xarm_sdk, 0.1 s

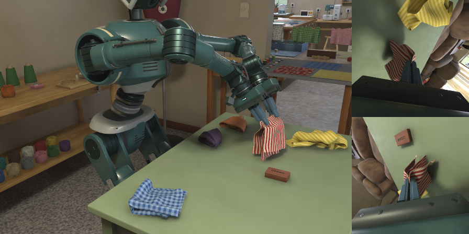R 503 77 935, 59 10 -80, -81 2 -59, 3. L 509 164 936, 57 -25 -78, 81 -1 59, 3. Base. Camera 849 -977 1362, -52 78 -35, 83 55 -2
right.set_servo_cartesian([502.9, 76.5, 934.8, -143.6, 5.4, -87.6])
right.set_gripper_position(21)
left.set_servo_cartesian([508.6, 164.2, 935.8, 143.0, 11.3, 80.7])
left.set_gripper_position(26)
base.move(0.0, 0.0, 0.0)

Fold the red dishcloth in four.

right.set_servo_cartesian([485.6, 78.6, 926.2, -145.1, 6.0, -88.8])
right.set_gripper_position(0)
left.set_servo_cartesian([492.0, 167.3, 927.9, 144.7, 11.2, 80.3])
left.set_gripper_position(0)
base.move(0.0, -0.2, 0.0)
